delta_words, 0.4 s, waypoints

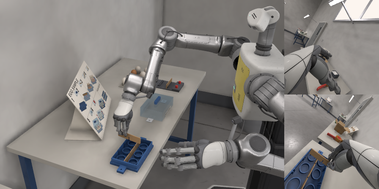R -73 805 1103, -3 100 -8, -44 -8 -89, 0, tips 17 43 134, 26 57 135, 7 56 135, -11 46 60. L 100 563 694, -85 26 45, 52 27 81, 104, tips 9 10 133, 25 -112 135, 7 -113 135, -11 -113 131. Base. Camera 936, 0 48 88, 100 -1 0

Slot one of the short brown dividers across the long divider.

R left 3 down 48 near 21 ccw 2t499518493i498491497m499491495r500500500 L away 1 tipaway 0m500500500 B500500500
